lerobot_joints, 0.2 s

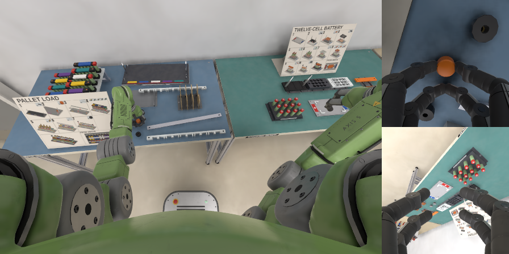R joints 46 -24 92 73 125 142 34, 395 -521 383, 35 -36 -86, 71 71 0, 40, tips 18 -28 147, 18 28 147, -18 28 147, -18 -28 147. L joints 14 10 42 33 148 102 -105, 552 312 18, 0 0 -100, 50 -87 0, 19, tips 18 18 146, 18 -17 146, -18 -4 145, -18 5 145. Torso joints 839. Base. Head 0 62. Camera 98 0 816, 47 0 -88, 0 -100 0
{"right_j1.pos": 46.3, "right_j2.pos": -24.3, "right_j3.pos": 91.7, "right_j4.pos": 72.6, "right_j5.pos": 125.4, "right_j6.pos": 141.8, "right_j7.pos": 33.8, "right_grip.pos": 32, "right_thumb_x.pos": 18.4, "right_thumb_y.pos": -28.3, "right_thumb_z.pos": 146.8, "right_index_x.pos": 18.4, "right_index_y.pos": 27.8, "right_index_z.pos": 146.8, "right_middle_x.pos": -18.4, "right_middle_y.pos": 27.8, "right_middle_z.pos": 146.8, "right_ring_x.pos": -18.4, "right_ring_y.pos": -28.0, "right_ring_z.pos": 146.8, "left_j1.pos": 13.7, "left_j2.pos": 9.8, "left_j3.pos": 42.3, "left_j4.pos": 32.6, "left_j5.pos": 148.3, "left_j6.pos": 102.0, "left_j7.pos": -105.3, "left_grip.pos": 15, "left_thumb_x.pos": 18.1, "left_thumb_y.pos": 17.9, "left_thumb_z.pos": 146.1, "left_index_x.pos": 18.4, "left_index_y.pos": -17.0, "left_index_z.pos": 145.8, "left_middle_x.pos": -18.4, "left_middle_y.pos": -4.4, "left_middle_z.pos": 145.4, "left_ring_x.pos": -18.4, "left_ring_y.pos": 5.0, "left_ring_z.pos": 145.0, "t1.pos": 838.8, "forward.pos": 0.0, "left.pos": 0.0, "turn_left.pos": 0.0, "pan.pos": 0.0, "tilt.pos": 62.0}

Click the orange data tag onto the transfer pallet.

{"right_j1.pos": 46.3, "right_j2.pos": -24.3, "right_j3.pos": 91.7, "right_j4.pos": 72.6, "right_j5.pos": 125.4, "right_j6.pos": 141.8, "right_j7.pos": 33.8, "right_grip.pos": 32, "right_thumb_x.pos": 18.4, "right_thumb_y.pos": -28.3, "right_thumb_z.pos": 146.9, "right_index_x.pos": 18.4, "right_index_y.pos": 28.1, "right_index_z.pos": 146.9, "right_middle_x.pos": -18.4, "right_middle_y.pos": 28.1, "right_middle_z.pos": 146.9, "right_ring_x.pos": -18.4, "right_ring_y.pos": -28.1, "right_ring_z.pos": 146.9, "left_j1.pos": 13.7, "left_j2.pos": 9.8, "left_j3.pos": 42.3, "left_j4.pos": 32.6, "left_j5.pos": 148.3, "left_j6.pos": 102.0, "left_j7.pos": -105.3, "left_grip.pos": 3, "left_thumb_x.pos": 18.1, "left_thumb_y.pos": -12.3, "left_thumb_z.pos": 129.2, "left_index_x.pos": 18.4, "left_index_y.pos": 23.7, "left_index_z.pos": 121.0, "left_middle_x.pos": -18.4, "left_middle_y.pos": 33.4, "left_middle_z.pos": 115.5, "left_ring_x.pos": -18.4, "left_ring_y.pos": -31.8, "left_ring_z.pos": 116.3, "t1.pos": 838.8, "forward.pos": -0.1, "left.pos": 0.0, "turn_left.pos": 0.0, "pan.pos": 0.2, "tilt.pos": 61.9}
